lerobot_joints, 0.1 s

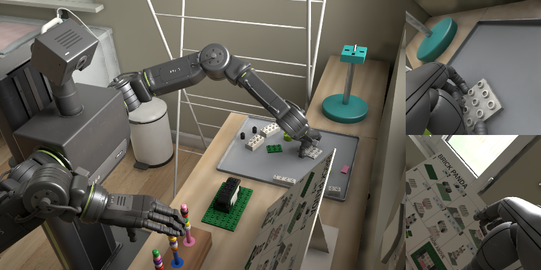R joints 147 78 -111 115 101 -62 17, 470 -281 286, 31 14 -94, 85 40 34, 81, tips 13 -10 103, 18 89 104, 3 90 105, -11 90 102, -24 88 86. L joints 111 31 -137 70 83 -72 107, 640 348 2, 0 0 -100, -36 -93 0, 27, tips 13 -13 90, 13 -68 91, 5 -37 60, -8 -34 53, -18 -33 48. Torso joints 506. Base. Camera 771 -652 854, -36 70 -61, 91 40 -8
{"right_j1.pos": 147.4, "right_j2.pos": 77.8, "right_j3.pos": -110.9, "right_j4.pos": 115.1, "right_j5.pos": 101.1, "right_j6.pos": -61.5, "right_j7.pos": 16.8, "right_grip.pos": 100, "right_thumb_x.pos": 12.5, "right_thumb_y.pos": -10.4, "right_thumb_z.pos": 103.3, "right_index_x.pos": 17.7, "right_index_y.pos": 89.0, "right_index_z.pos": 104.3, "right_middle_x.pos": 3.3, "right_middle_y.pos": 89.6, "right_middle_z.pos": 105.3, "right_ring_x.pos": -10.5, "right_ring_y.pos": 89.9, "right_ring_z.pos": 102.2, "right_little_x.pos": -23.7, "right_little_y.pos": 87.8, "right_little_z.pos": 85.8, "left_j1.pos": 111.3, "left_j2.pos": 30.7, "left_j3.pos": -137.3, "left_j4.pos": 69.6, "left_j5.pos": 82.9, "left_j6.pos": -72.1, "left_j7.pos": 107.5, "left_grip.pos": 33, "left_thumb_x.pos": 13.2, "left_thumb_y.pos": -13.0, "left_thumb_z.pos": 90.4, "left_index_x.pos": 13.0, "left_index_y.pos": -67.6, "left_index_z.pos": 90.5, "left_middle_x.pos": 5.3, "left_middle_y.pos": -36.8, "left_middle_z.pos": 59.6, "left_ring_x.pos": -8.4, "left_ring_y.pos": -33.5, "left_ring_z.pos": 53.3, "left_little_x.pos": -17.5, "left_little_y.pos": -32.8, "left_little_z.pos": 48.1, "t1.pos": 506.3, "forward.pos": 0.0, "left.pos": 0.0, "turn_left.pos": 0.0}

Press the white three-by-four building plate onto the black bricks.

{"right_j1.pos": 147.4, "right_j2.pos": 77.8, "right_j3.pos": -110.9, "right_j4.pos": 115.1, "right_j5.pos": 101.1, "right_j6.pos": -61.5, "right_j7.pos": 16.9, "right_grip.pos": 100, "right_thumb_x.pos": 12.5, "right_thumb_y.pos": -10.3, "right_thumb_z.pos": 103.3, "right_index_x.pos": 17.8, "right_index_y.pos": 89.0, "right_index_z.pos": 104.3, "right_middle_x.pos": 3.3, "right_middle_y.pos": 89.6, "right_middle_z.pos": 105.3, "right_ring_x.pos": -10.6, "right_ring_y.pos": 89.9, "right_ring_z.pos": 102.2, "right_little_x.pos": -23.7, "right_little_y.pos": 87.8, "right_little_z.pos": 85.8, "left_j1.pos": 111.9, "left_j2.pos": 30.9, "left_j3.pos": -137.0, "left_j4.pos": 69.6, "left_j5.pos": 83.2, "left_j6.pos": -72.7, "left_j7.pos": 106.9, "left_grip.pos": 14, "left_thumb_x.pos": 13.2, "left_thumb_y.pos": -23.7, "left_thumb_z.pos": 88.2, "left_index_x.pos": 14.1, "left_index_y.pos": -56.6, "left_index_z.pos": 88.6, "left_middle_x.pos": 5.3, "left_middle_y.pos": -36.8, "left_middle_z.pos": 57.2, "left_ring_x.pos": -8.5, "left_ring_y.pos": -33.6, "left_ring_z.pos": 51.9, "left_little_x.pos": -17.0, "left_little_y.pos": -32.8, "left_little_z.pos": 46.6, "t1.pos": 506.2, "forward.pos": -0.2, "left.pos": 0.1, "turn_left.pos": 0.0}
